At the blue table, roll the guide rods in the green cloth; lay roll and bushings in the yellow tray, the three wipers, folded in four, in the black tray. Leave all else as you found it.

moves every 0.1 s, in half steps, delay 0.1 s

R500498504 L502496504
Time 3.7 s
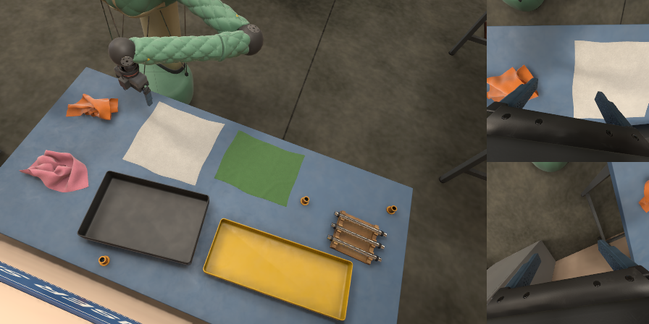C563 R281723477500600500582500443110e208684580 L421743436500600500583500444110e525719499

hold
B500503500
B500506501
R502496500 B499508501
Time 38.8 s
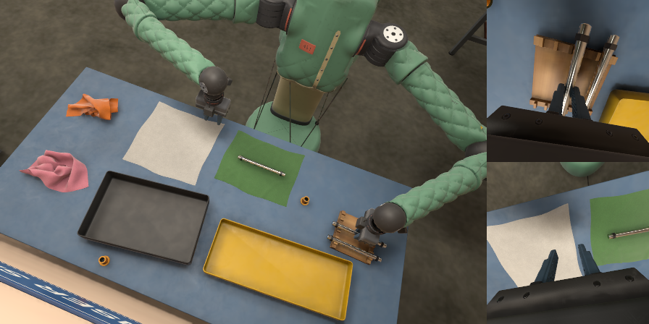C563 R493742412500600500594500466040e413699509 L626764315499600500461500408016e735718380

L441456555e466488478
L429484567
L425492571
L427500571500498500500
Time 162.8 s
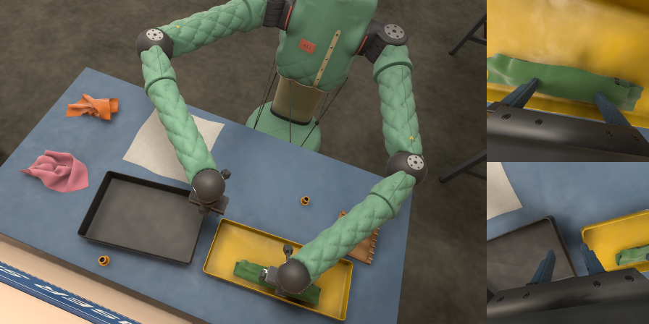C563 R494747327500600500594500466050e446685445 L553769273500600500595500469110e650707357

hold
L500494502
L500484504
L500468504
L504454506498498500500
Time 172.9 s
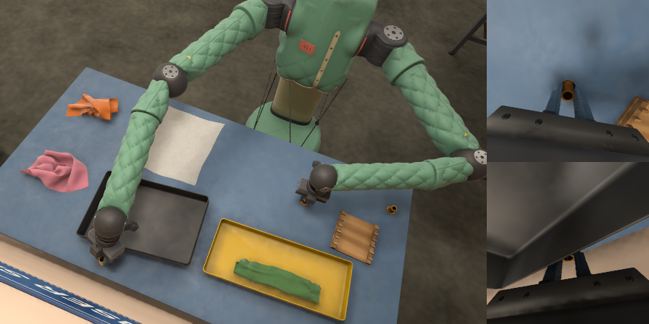C563 R409771289470589464577500436021e457708432 L584772348501600501594500466022e708710365

R522422524 L500450500498498502500e490480496
R530412528 L498444498
R542426529500500500500 L496446492
R560450523 L492458478
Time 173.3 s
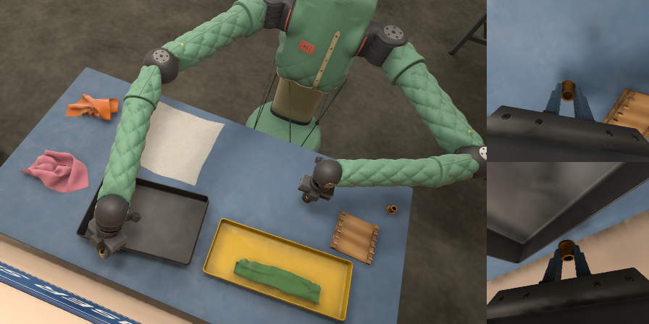C563 R415755294470588464577500436021e448697441 L583762347500600500594500467022e709704366

R576474519e500482502 L486470466
R586488519 L485484456
R586488521 L485492454
R586492521500500500500 L485496456
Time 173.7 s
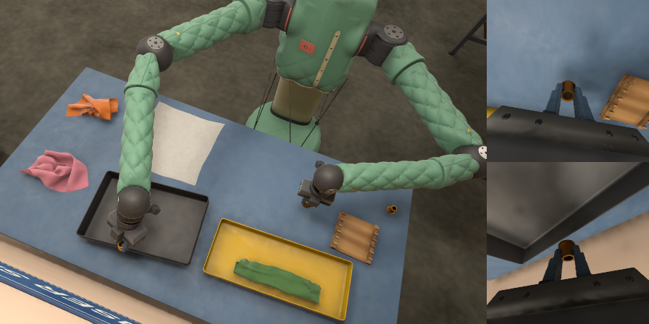C563 R429752298470588464577500436021e445692445 L580758339500600500594500467022e705703364

R590490519 L483496456
R588492519 L485496454
R586494519 L485496454e464504490
R588494519 L483496452e456502487
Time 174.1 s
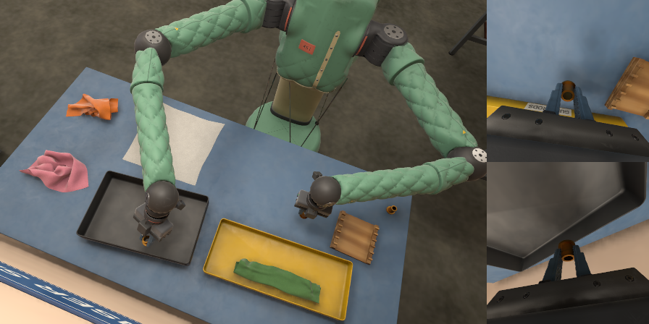C563 R448751302470588464577500436021e443689447 L577758329500600500594500467022e700703363

R584494517 L483496454e460504489
R586498513 L483498454e458508489
R588506511 L483498454e454506489
R588504507e530506464 L483494454
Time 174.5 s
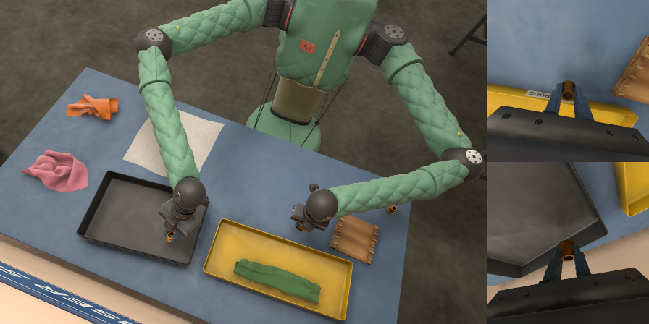C563 R466751305470588464577500436021e445686446 L573758318500600500594500467022e694703361

R590508507 L483496454
R588504507 L483494454
R588510509 L485498456
R584508505 L483496456
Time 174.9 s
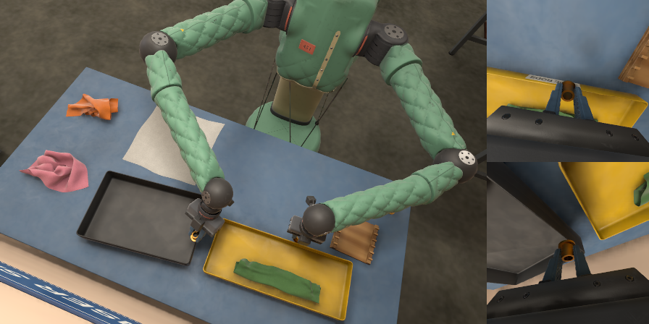C563 R485753306470588464577500436021e449685442 L570758308500600500594500467022e687702359

R586508505 L483498456
R588510507 L483504456
R588510507 L485512458
R578516507 L488522472
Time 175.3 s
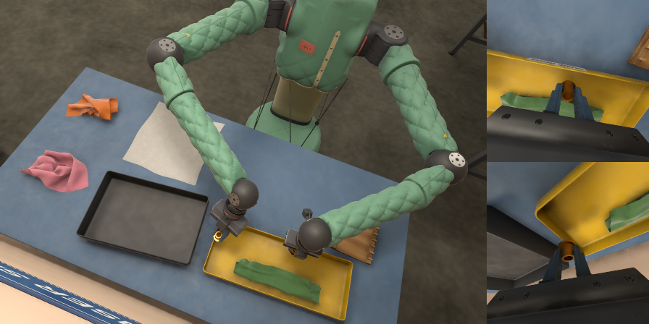C563 R504756307470588464577500436021e455685436 L566759297500600500594500467022e679703358

R568524507 L492532484
R542534505 L498532494
R522540502 L498530502
R506540504 L498522504
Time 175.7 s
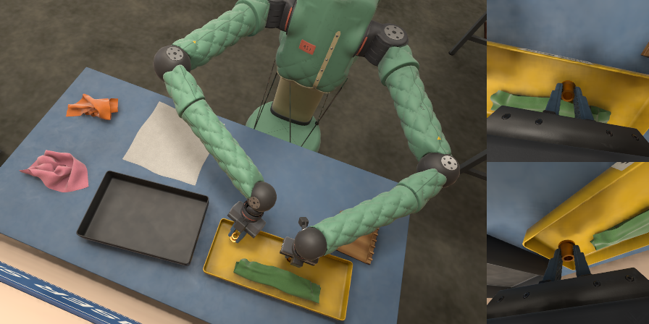C563 R516762308470588464577500436021e461687431 L565766294500600500594500467022e676706357

R500532504 L498516504e478514498
R498520502 L500508504e480510498
R498510502 L500504504e480508498
Re512514488 Le480512498
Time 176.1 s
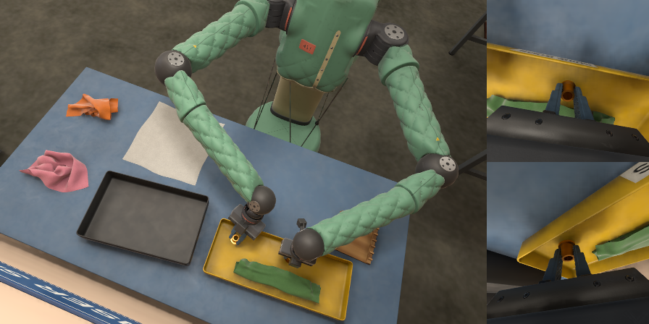C563 R516769308470588464577500436021e461691429 L565770294500600500594500467022e676708357

hold
hold
hold
hold
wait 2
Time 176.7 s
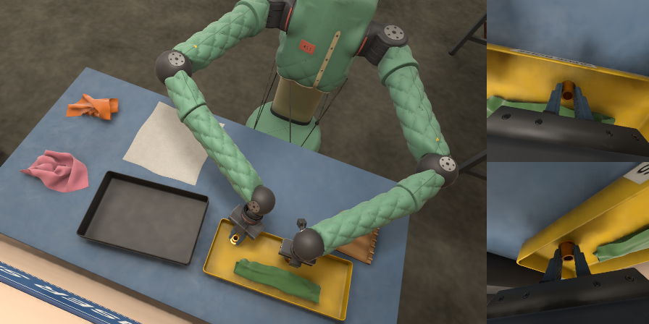C563 R516770308470588464577500436021e462691429 L565770294500600500594500467022e676708357

L498494502
hold
R498496504
hold
hold
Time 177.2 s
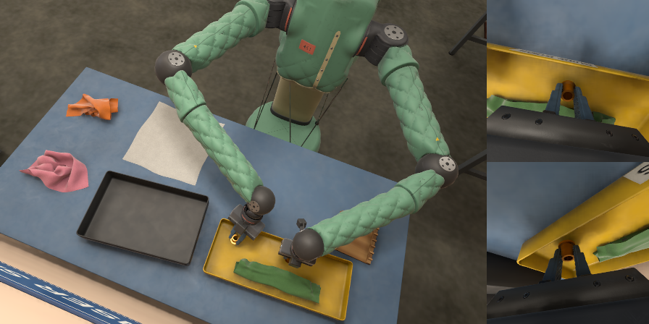C563 R516770308470588464577500436021e462690429 L565770294500600500594500467022e675708357

L500498504
R500498502 L500500504
R500500502 L500500502
R500502502 L498500502
L498502502500502500500
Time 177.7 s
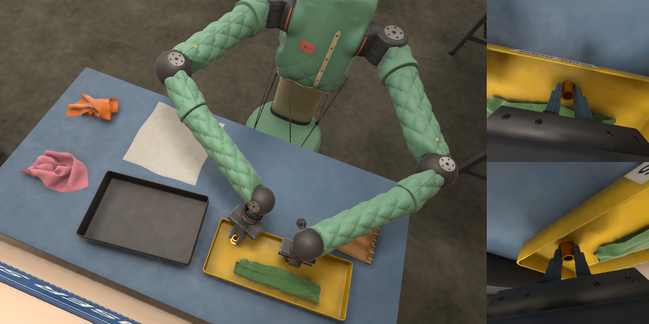C563 R516770308470588464577500436021e462691429 L565771294500600500594500467022e675708357

R500500504
R500502504 L500500504
L500502504
R498500502
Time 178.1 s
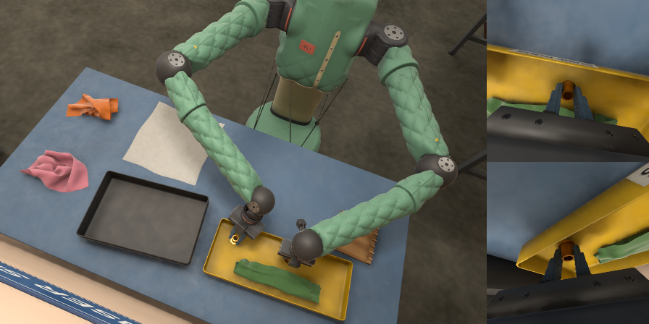C563 R516771308470588464577500436021e462691429 L565772294500600500594500466022e675709357

R500496502 L500496502
hold
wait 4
R498496502500500500522 L500496504500500500524
hold
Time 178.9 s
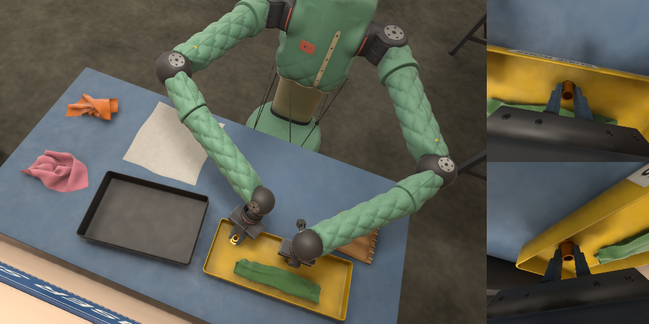C563 R516771308470588464577500436021e462691429 L565772294500600500594500466022e675709357

L498496502
L498496502498500498500
hold
L500496502500500500500
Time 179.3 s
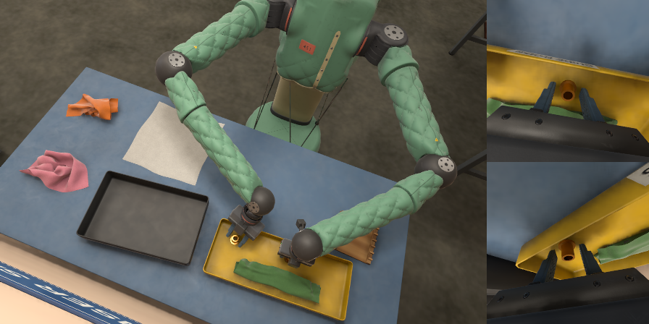C563 R516771308470588464577500436043e462691429 L565772294500600499594500466046e675709357

hold
R500490504 L500488502
R502478506 L498476504
R504454510500500498500 L502448504
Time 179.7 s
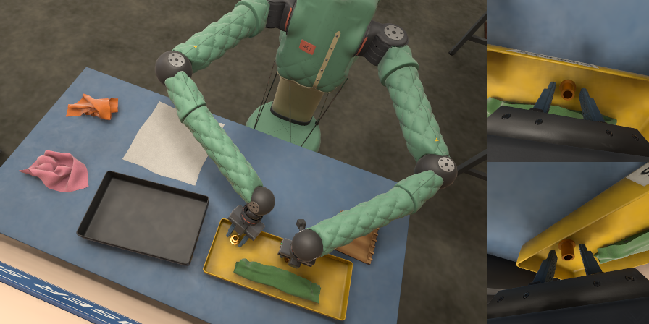C563 R516770308470588464577500436043e462691429 L565771294500600500594500466046e675709357

R506428516500502498500 L508420506
R508426534500508496500 L528422516
R507446556502518492500 L560450531500500498500e546484507
R505472568502524490500 L582480537e568494511
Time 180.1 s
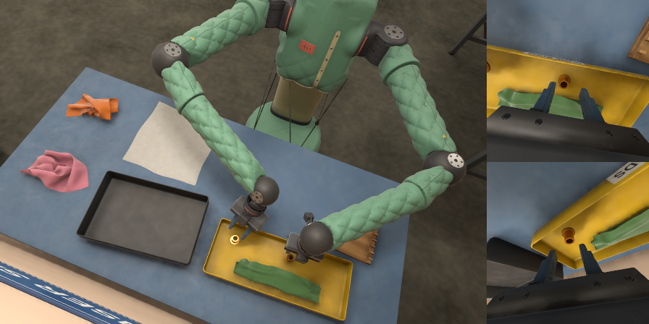C563 R518757313470589465574499433043e460685432 L569758296500600499594500466046e679703358

R503488572504528488500 L590490539e582502517
R503498572504528488500 L589500541e580510519
R501500574504530488500 L591500541
R501498574504530488500 L587498543
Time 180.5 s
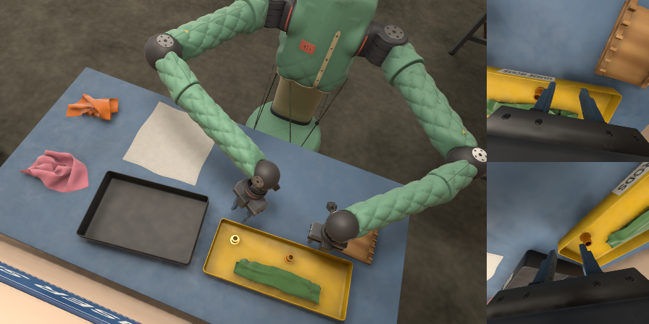C563 R518755328472592473559495420043e453683438 L588756305500600499594499466046e698702362

R501498574504528486500 L587498543
R501498576504528486500 L591498543
R501498574504528488500e478510522 L587496541e572504535
R503500572504530488500e480508522 L587498541e574502537
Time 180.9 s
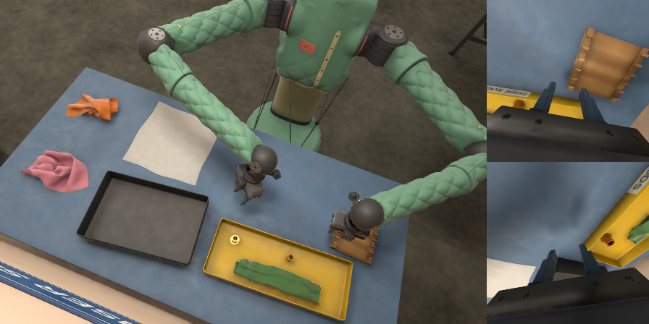C563 R519755344476595481540492409043e446684445 L607756314501600499594499466046e718703370

R503498572504530488500 L589498541e570502539
R503498574504528488500 L589498541
R503498574504528486500 L589494541
R501498574504528486500 L589494543
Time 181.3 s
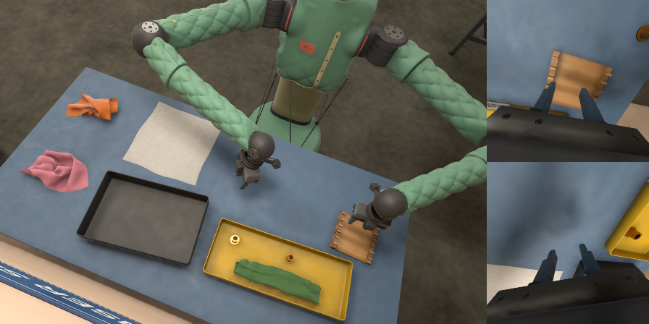C563 R520755359481597488519492402043e440685452 L626756322500600499594499466046e736703380

R503498572504528488500e476512530 L587498543
R503498572504530488500e478508530 L587498541
R503498572504530488500e478512532 L587498541
R503500572504528488500e476516536 L587498541
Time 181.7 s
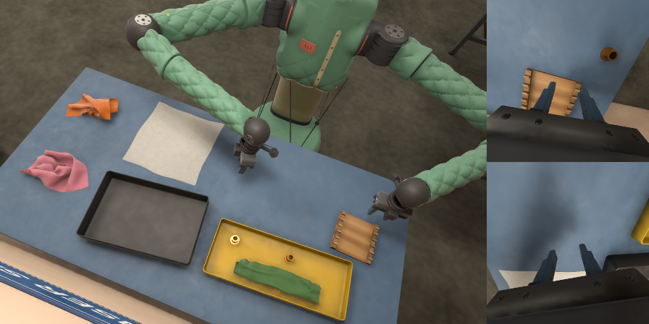C563 R520755374488599494497493400043e434686461 L645756331500600499594499466046e753703393

R503498572504528488500e476514538 L589496541
R503496568504526488500e478510538 L582500539
R503496558504522490500 L568508533
R501498546502518492500 L546518523
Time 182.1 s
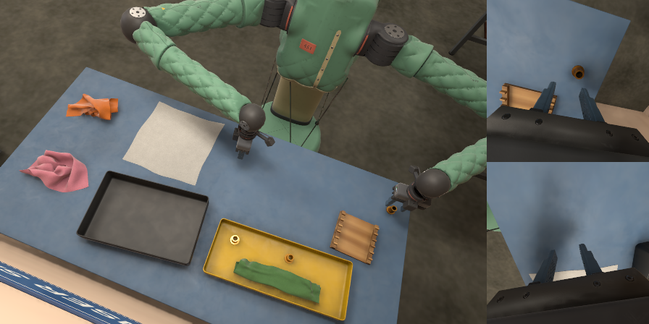C563 R521755389495600498477497403043e428688470 L663757340500600499594499466046e767704409

R502500536502516492500 L524528510
R500500528502510494500 L506530506
R500498518502506496500 L500520504
R500496512500504498500 L498508502
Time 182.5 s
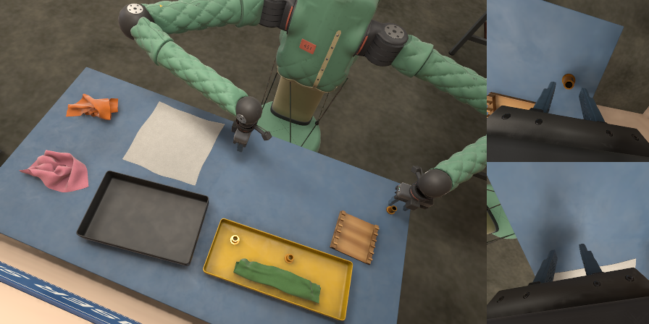C563 R521755396500600500467500405043e425690476 L668763342501600500594499466046e771706415

hold
hold
hold
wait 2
L500502502
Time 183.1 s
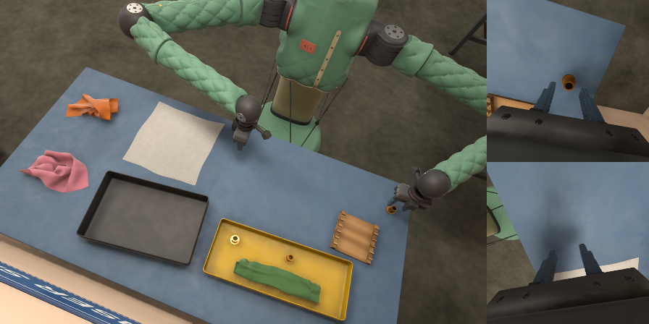C563 R521755396500600500466500406043e424690477 L668764342501600500594499466046e771706415

L500510502
L502522502
L502530502
L502530502500500502500
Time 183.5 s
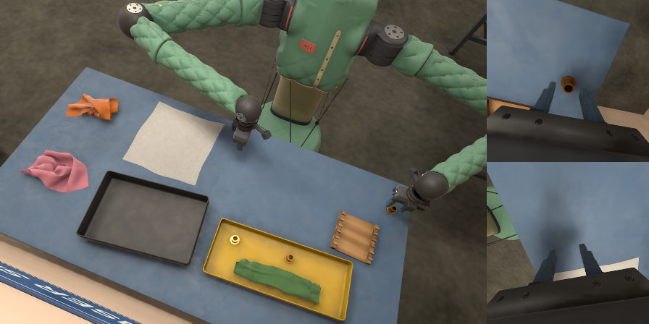C563 R521755397500600500466500406043e424690477 L668768342501600500594499466046e771707415

L500522502
L500514502
L498506502
hold
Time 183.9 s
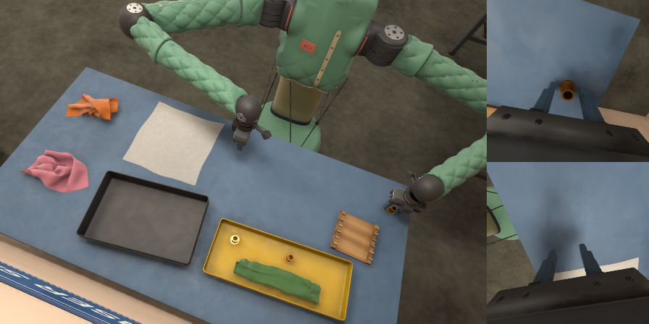C563 R521755396500600500466500406043e424690477 L669773341500600500594500466046e771708415

hold
hold
L500496502500500500494
hold
L500498502500500500494
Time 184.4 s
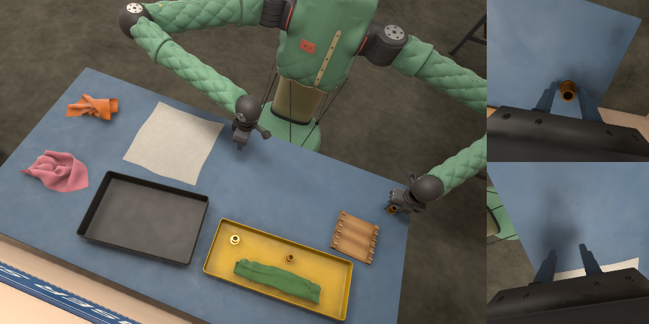C563 R521755396500600500466500406043e424690477 L669773341500600500594500466040e771708415

L500498502498500500494
L500496504498500500494
L498496504500500500494
L498496502500500500494
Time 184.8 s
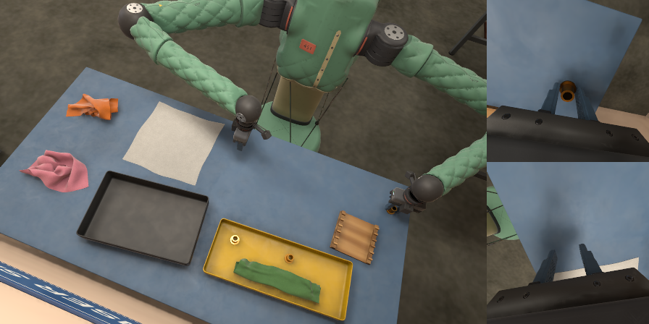C563 R521755396500600500466500406043e424690477 L669773342500600499594500466028e772708415

L500496502500500500494
L500496502500500500494
hold
hold
L498496502500500500494
